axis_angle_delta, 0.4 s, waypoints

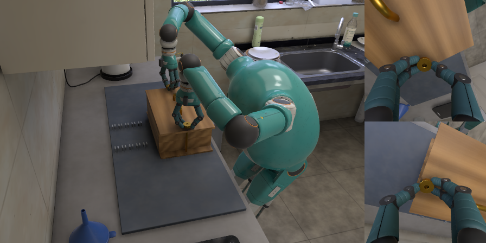R 402 -151 150, 0 2 -100, -40 92 1, 20, tips 0 -18 144, 12 19 146, -12 18 146. L 396 153 151, 0 0 -100, -85 53 0, 20, tips 0 19 145, 12 -19 146, -12 -17 146. Base. Camera 658 1084 828, -21 -80 -57, -97 24 2

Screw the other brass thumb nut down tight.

right position: -0.1 -0.1 0.2; rotation: 0.00 0.01 -1.00 15.7; gripper: 2.1; thumb: 0.0 -0.2 0.0; index: 0.0 0.2 0.0; middle: 0.0 0.2 0.0
left position: 0.0 -0.1 0.1; rotation: 0.01 0.00 -1.00 16.0; gripper: 2.2; thumb: 0.0 0.2 0.0; index: 0.0 -0.2 0.0; middle: 0.0 -0.2 0.0
